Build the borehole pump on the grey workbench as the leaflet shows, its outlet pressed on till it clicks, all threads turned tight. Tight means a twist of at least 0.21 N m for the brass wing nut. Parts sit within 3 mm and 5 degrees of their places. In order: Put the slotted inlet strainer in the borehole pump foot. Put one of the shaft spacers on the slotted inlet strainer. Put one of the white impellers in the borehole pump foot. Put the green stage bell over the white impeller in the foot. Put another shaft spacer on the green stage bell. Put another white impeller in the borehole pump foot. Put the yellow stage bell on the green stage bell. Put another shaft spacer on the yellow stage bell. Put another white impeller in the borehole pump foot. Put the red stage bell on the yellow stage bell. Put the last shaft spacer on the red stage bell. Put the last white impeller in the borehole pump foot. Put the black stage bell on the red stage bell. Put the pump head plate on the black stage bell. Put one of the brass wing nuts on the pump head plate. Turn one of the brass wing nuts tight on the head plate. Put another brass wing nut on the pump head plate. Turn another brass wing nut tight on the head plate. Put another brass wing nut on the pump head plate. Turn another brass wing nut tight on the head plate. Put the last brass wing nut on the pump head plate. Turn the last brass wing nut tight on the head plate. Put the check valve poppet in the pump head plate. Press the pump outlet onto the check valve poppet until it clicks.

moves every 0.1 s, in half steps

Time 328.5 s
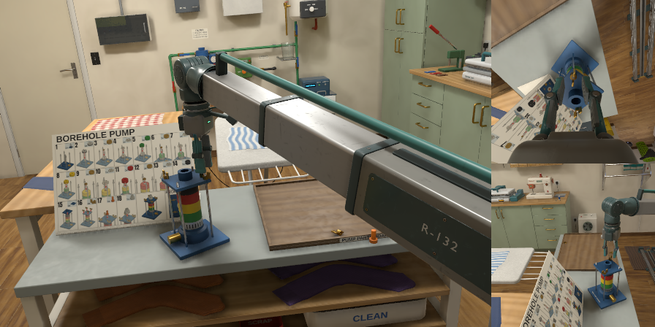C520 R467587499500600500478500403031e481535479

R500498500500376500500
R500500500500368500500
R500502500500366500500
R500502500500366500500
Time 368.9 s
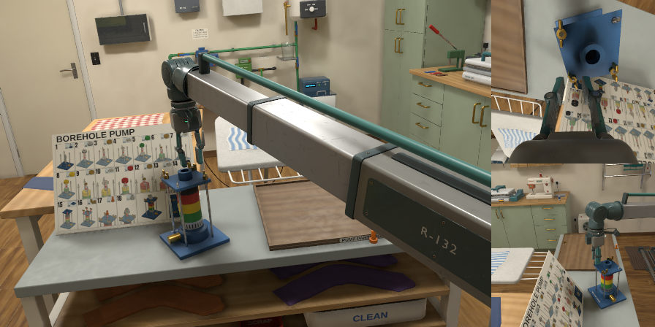C520 R457589515500600500407500462031e471536495

hold
hold
R498500500500522500477
R498500500500548500500
R500500500500588500500
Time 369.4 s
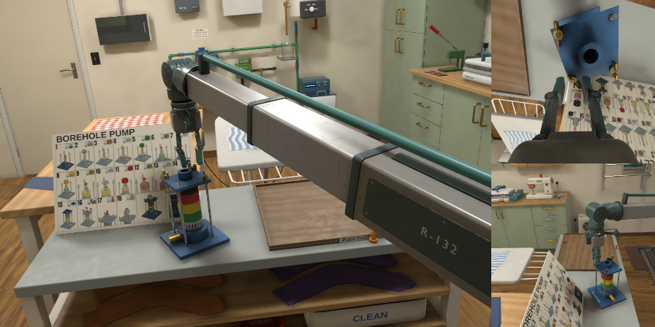C520 R457590515500600500404500472027e471537495

R500500500500620500500
R500500500500640500500
R498500500500650500500
R498500500500652500500
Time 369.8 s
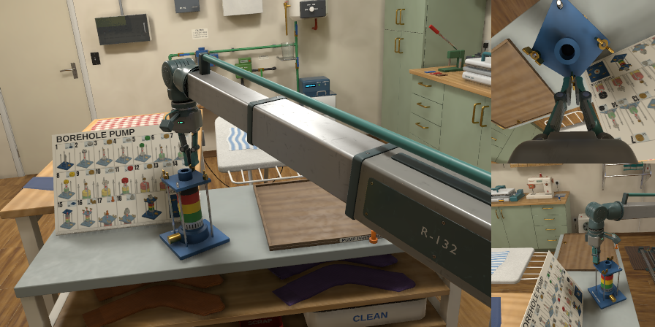C520 R457590515500600500410500543006e471537495

R498500500500654500500
R498500500500652500500
R498500500500652500500
R500500500500654500500
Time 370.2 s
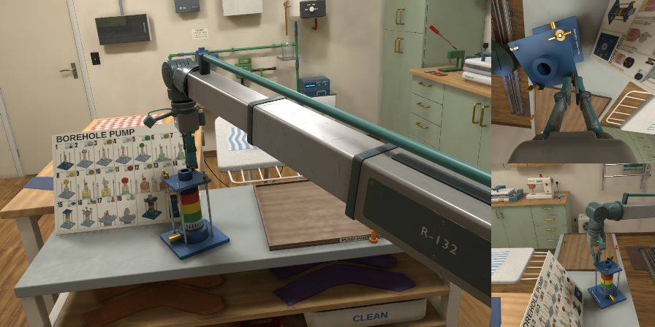C520 R457590515500600500475500597006e471537495

R500500500500654500500
R500500500500654500500
R500500500500652500500
R500500500500654500500
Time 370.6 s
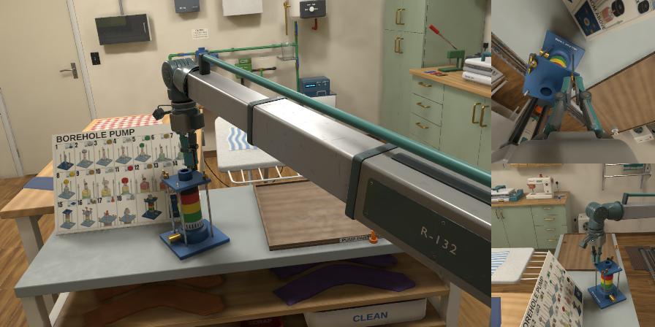C520 R457590515500600500558500581006e471537495

R500500500500654500500
R500500498500654500500
R500500498500652500500
R498498498500652500500
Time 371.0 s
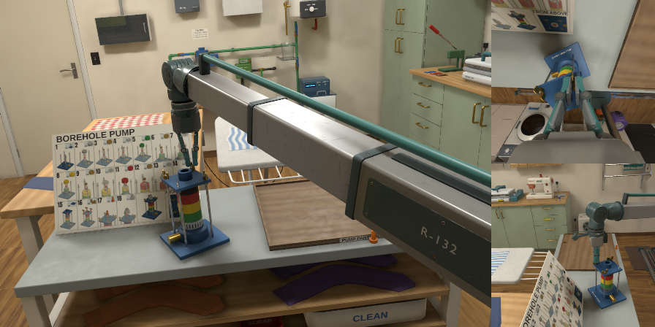C520 R457590515500600500600500507006e471537495

R498498500500654500500
R498498500500654500500
R500500500500654500500
R500500500500652502500
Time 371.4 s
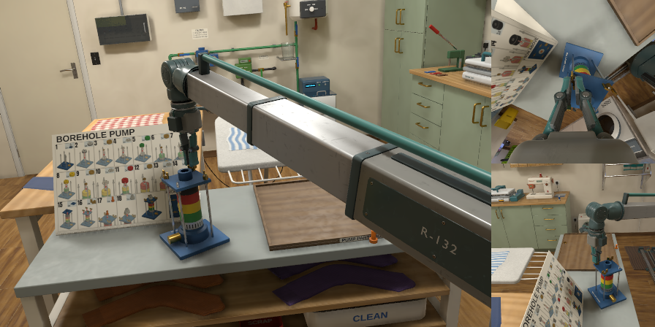C520 R457590515501600500569500428006e471537495

R500500500500654502500
R500500500500654500500
R500500500500654500500
R500500500500652500500
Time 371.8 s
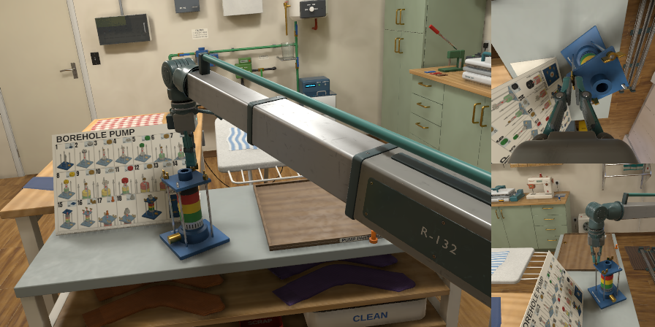C520 R457590515500600500489500401006e471537495

R500500500500644500500
R500500500500604500500
R500500500500558500500
hold
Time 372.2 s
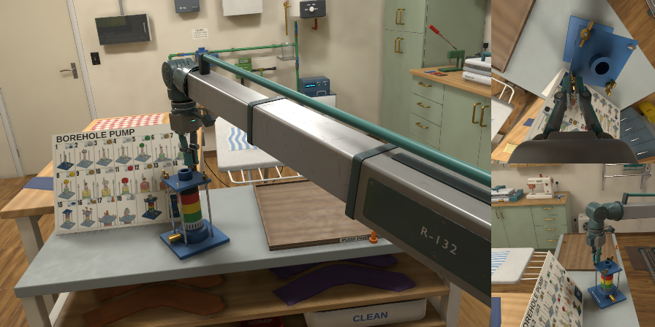C520 R457590515500600500431500428006e471537495

hold
hold
hold
R498494500500500500525
R500490500500496500500
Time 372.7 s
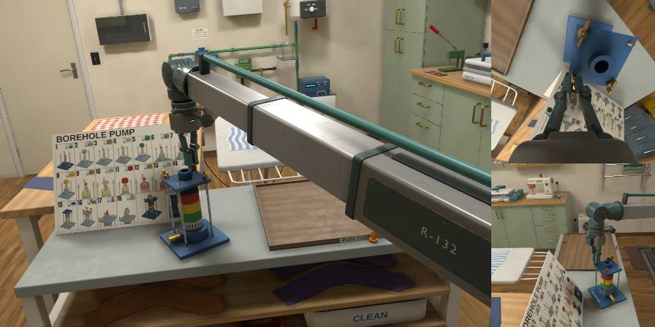C520 R457589515500600500429500429006e471537495

R500486500500478500500
R500486498500452500500
R500492500500416500500
R500496500500384500500
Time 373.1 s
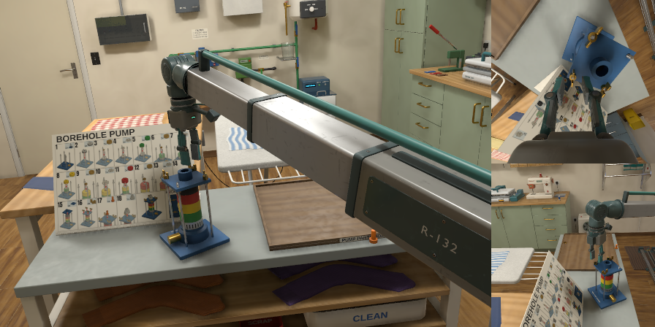C520 R457587515500600500447500415031e471535495

R500498500500364500500
R500500500500356500500
R500500500500354500500
R500500500500352500500
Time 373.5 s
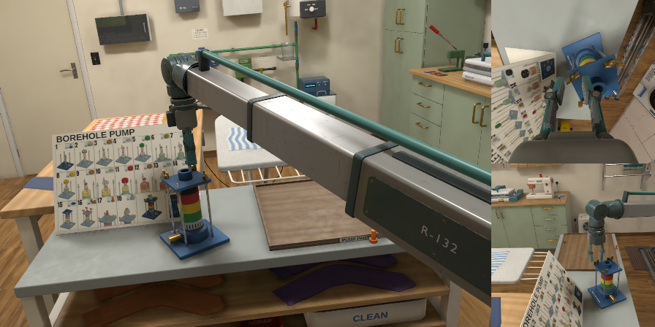C520 R457587515500600500533500406031e471535495

R500500500500352500500
R500500500500352500500
R500500500500352500500
R500500500500352500500
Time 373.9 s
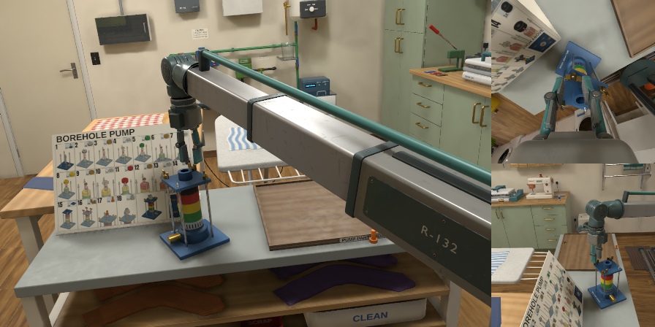C520 R457587515500600500593500462031e471535495

R500500500500352500500
R500500500500354500500
R500500500500354500500
R500500500500352500500
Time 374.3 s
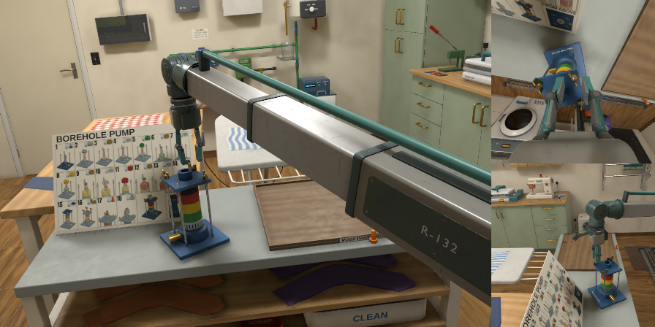C520 R457587515500600500590500544031e471535495

R500500500500352500500
R500500500500352500500
R500500500500352500500
R500500500500352500500
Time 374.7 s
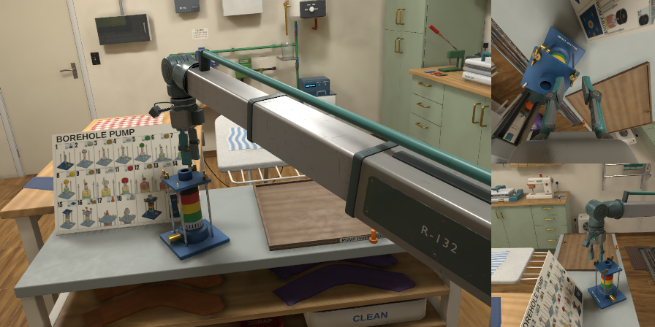C520 R457587515500600500527500596031e471535495

R500500500500352500500
R500500500500352500500
R500500500500354500500
R500500500500354500500
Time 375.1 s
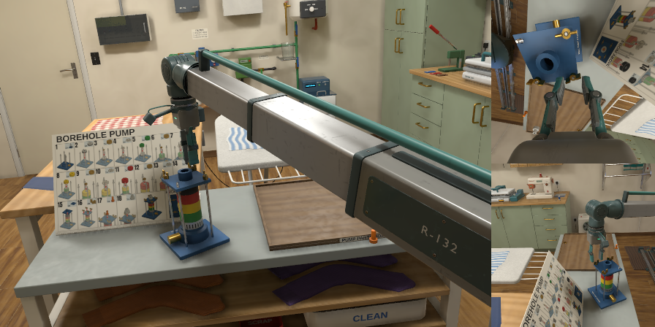C520 R457587515500600500446500584031e471535495

R500500500500352500500
R500500500500352500500
R500500500500352500500
R500500500500356500500
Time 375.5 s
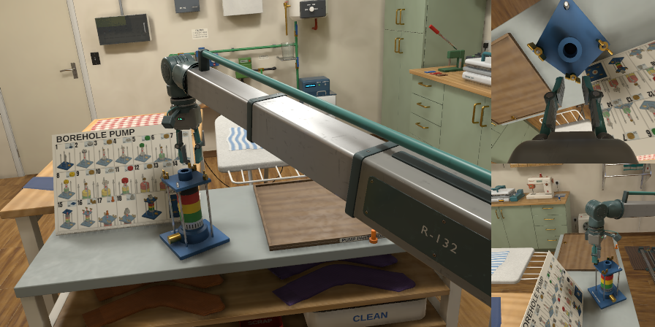C520 R457587515500600500403500525031e471535495

R500502500500378500500
R500504500500404500500
R500510500500442500500
R500516500
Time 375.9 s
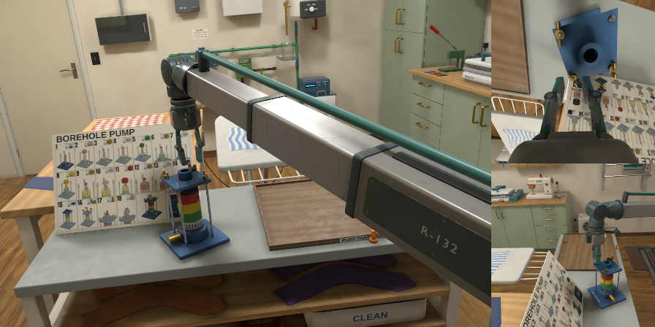C520 R457588515500600500406500466031e471535495

R500514500
hold
R500504500
hold
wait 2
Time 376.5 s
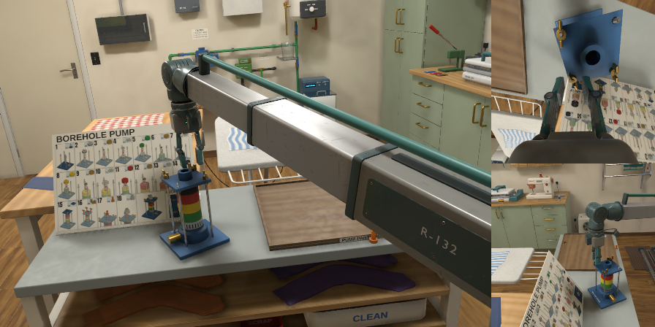C520 R457590515500600500407500462031e471537495

R500500500500522500477
R500500500500548500500
R500500500500586500500
R500500500500618500500
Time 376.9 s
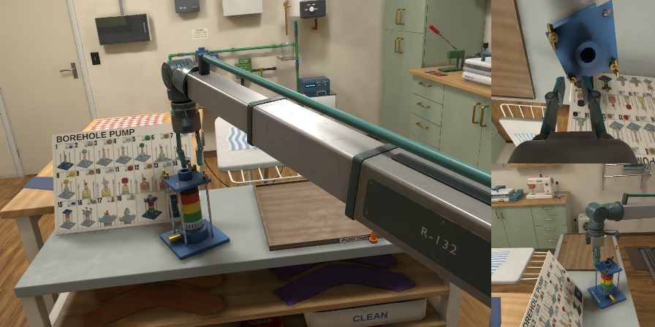C520 R457590515500600500401500484025e471537495

R500500500500638500500
R498500500500646500500
R498500500500650500500
R498500500500650500500
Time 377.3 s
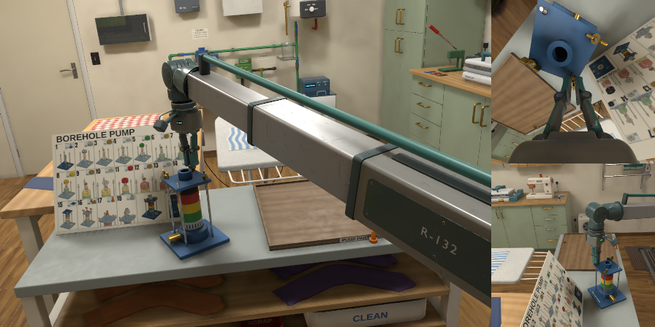C520 R457590515500600500420500560007e471537495

R498500500502650500500
R500500500500650500500
R500500500500650500500
R500500500500650500500
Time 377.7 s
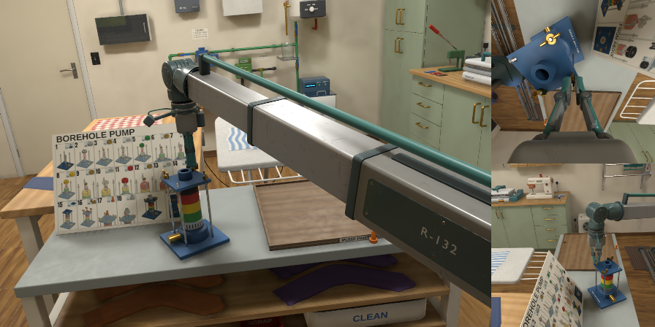C520 R457590515500600500493500600007e471537495

R500500500500650500500
R500500500500650500500
R500500500500650500500
R500500500500650500500
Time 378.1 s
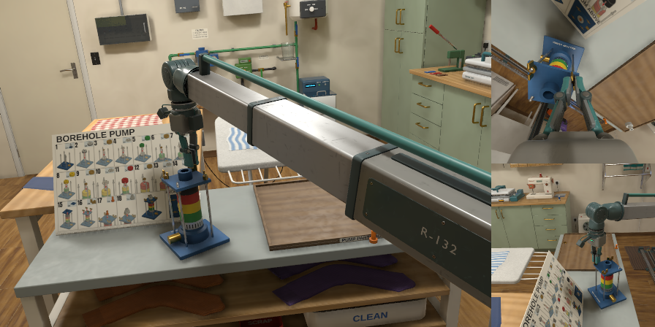C520 R457590515500600500571500571007e471537495

R500498500500650500500
R500498500500652500500
R498498500500652500500
R498500500500650500500
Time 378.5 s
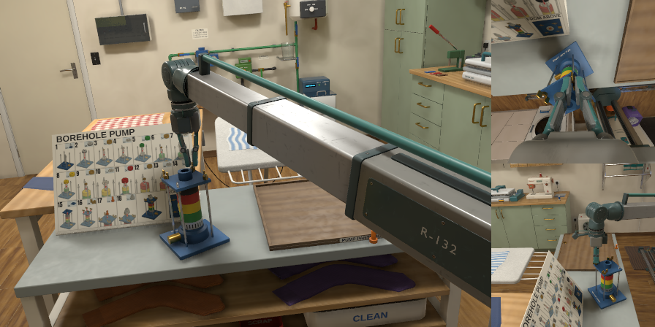C520 R457590515500600500600500492007e471537495

R498500500500650500500
R498500500500650500500
R498500500500650500500
R498500500500650500500
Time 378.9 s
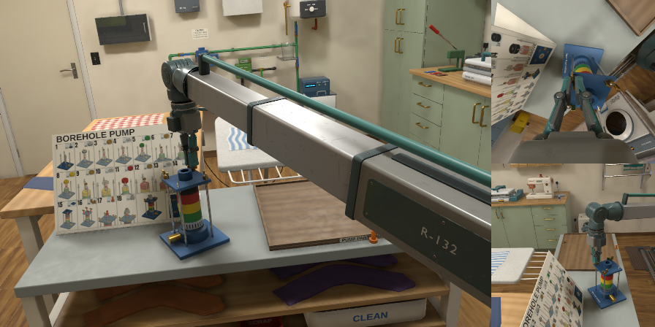C520 R457590515501600500559499419007e471537495

R498500500502650500500
R500500500502642500500
R500500500502604500500
hold
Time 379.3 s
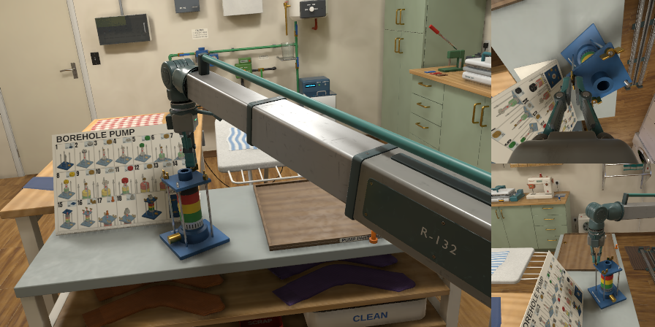C520 R457590515501600500491500400007e471537495

hold
hold
hold
hold
R500494500500500500524
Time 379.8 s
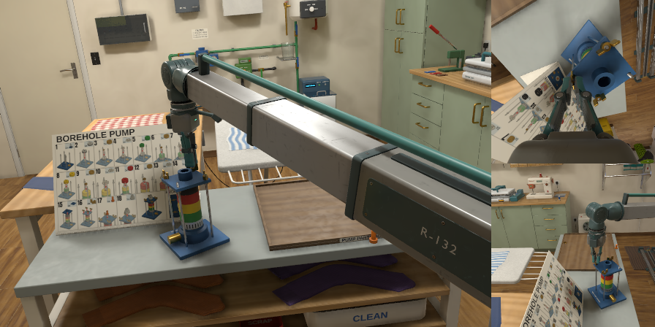C520 R457590515500600500475500403007e471537495

R500490500500496500500
R500486500500478500500
R500488500500454500500
R500492500500418500500
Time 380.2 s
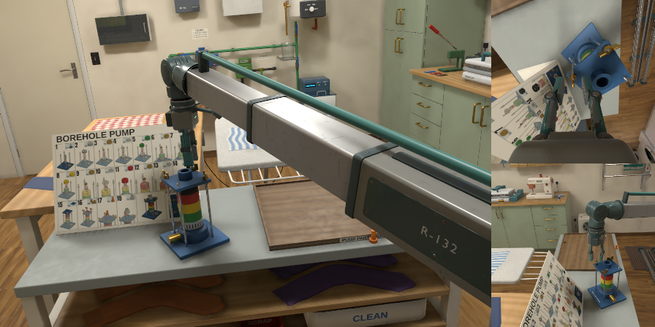C520 R457588515500600500491500400031e471535495

R500496500500390500500
R500498500500372500500
R500500500498364500500
R500500500498362500500
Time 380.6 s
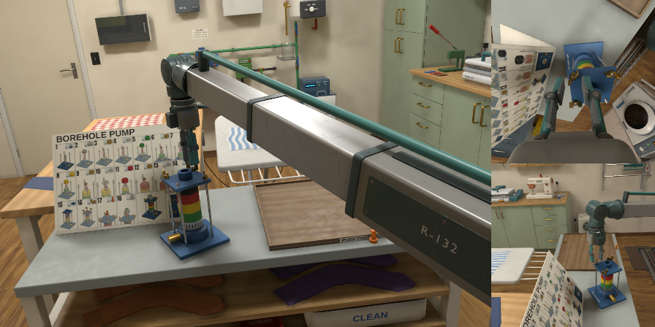C520 R457588515500600500558500419031e471535494

R502500500500362500500
R502500500500362500500
R500500500500362500500
R500500500500362500500
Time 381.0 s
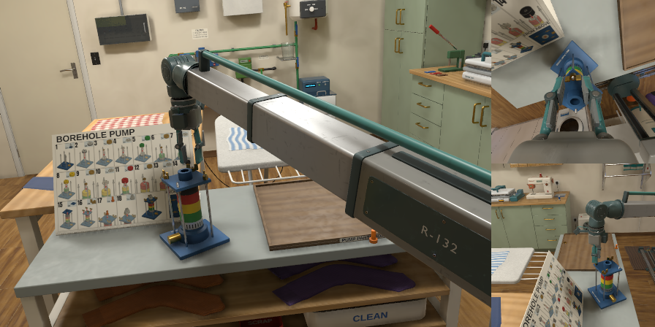C520 R457588515500600500599500484031e471535495

R500500500500362500500
R500500500500362500500
R500500500500364500500
R500500500500382500500
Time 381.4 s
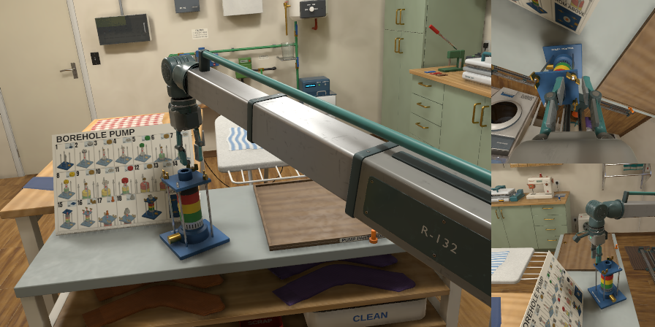C520 R457588515500600500581500559031e471535495

R500504500500408500500
R500510500500444500500
R500516500500472500500
R500514500
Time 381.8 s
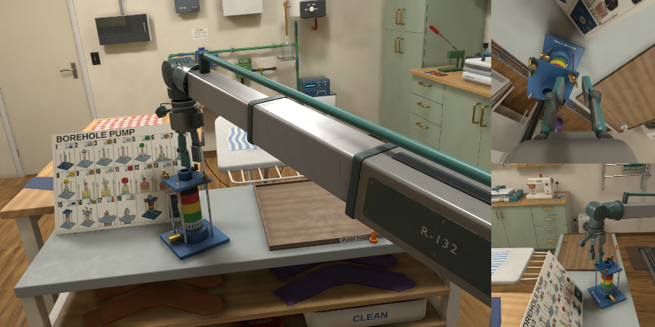C520 R457589515500600500558500581031e471536495

R500510500
hold
hold
hold
R500500500500516500478
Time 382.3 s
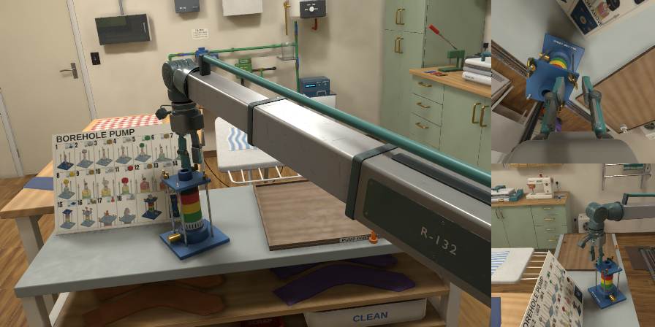C520 R457590515500600500557500582031e471537495

R500500500500532500500
R500500500500546500500
R500500500500550500500
R500500500500550500500
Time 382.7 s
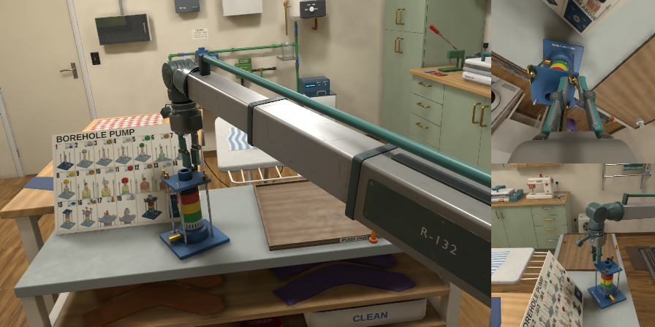C520 R457590515500600500573500568011e471537495

R500500500500550500500
R500500500500550500497
R500500500500550500500
R500500500500550500500
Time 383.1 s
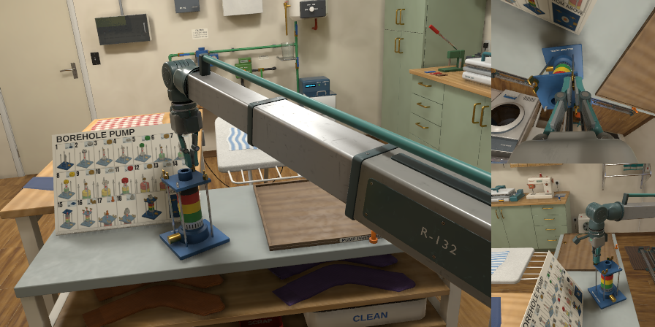C520 R457590515500600500588500548005e471537495

R500498500500548500500
R500500500500490500500
R500500500500474500500
hold
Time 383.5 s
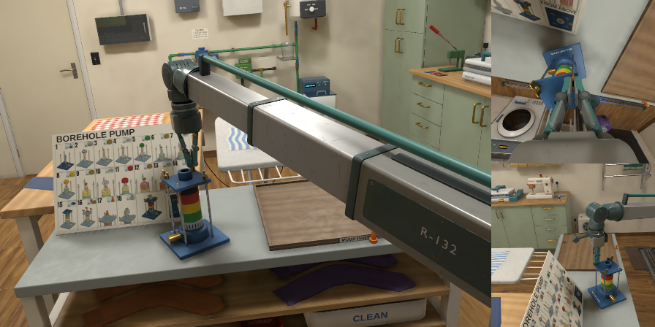C520 R457590515500600500594500535004e471537495

hold
hold
R500500500500506500500
R500500500500512500500
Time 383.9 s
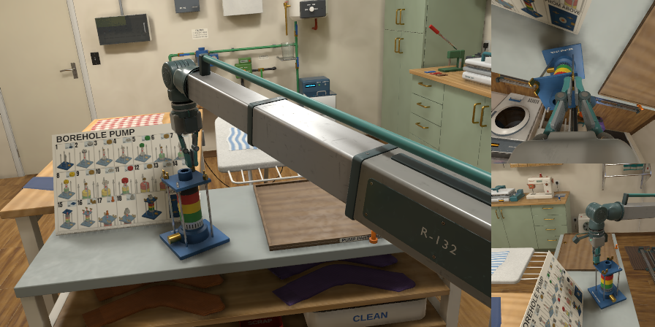C520 R457590515500600500591500541004e471537495

R500500500500512500500
hold
hold
hold
R500500500500504500528
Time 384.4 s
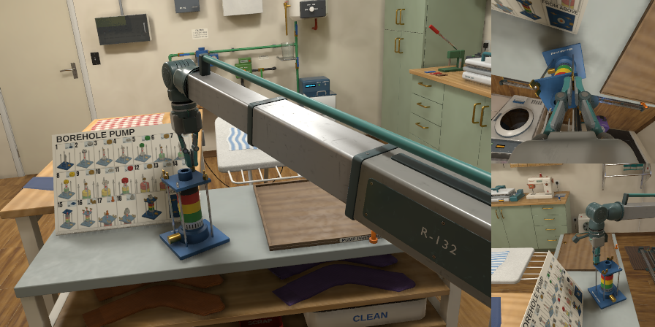C520 R457590515500600500593500537004e471537495

hold
hold
hold
R500500500500500500500
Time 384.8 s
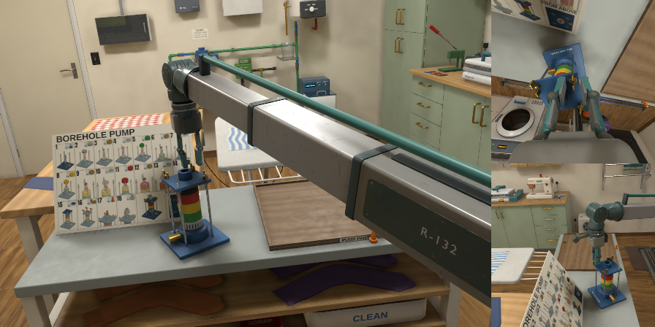C520 R457590515500600500593500536033e471537495

hold
R500498500
R500488500
R504476499
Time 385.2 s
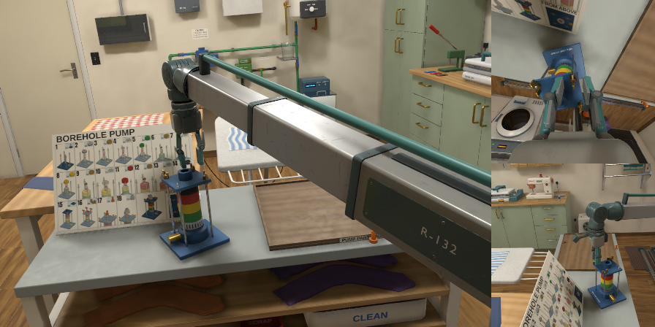C520 R457589515500600500593500536034e471537495

R528464502500504500500
R558460504500506500500
R594470512500510500500
R617488519500512500500
